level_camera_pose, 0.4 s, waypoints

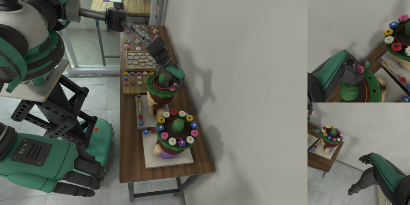R -137 359 103, 0 100 0, 100 0 -6, 96, tips 15 -12 123, 21 106 124, 4 106 125, -13 107 122, -28 104 102. L 143 541 536, 0 100 -1, -100 0 5, 12, tips 15 -27 124, 16 -64 125, 6 -45 62, -10 -42 56, -22 -42 51. Base. Camera 814, 7 77 63, 100 -10 0
R466590276500600500600500494096t500500500i500500500m500500500r500500500l500500500 L536635384500600499400500505012t500500500i500500500m500500500r500500500l500500500 B500500500

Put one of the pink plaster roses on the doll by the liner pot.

L535636384500600499400500505000t501487497i501513496m500500501l500500501
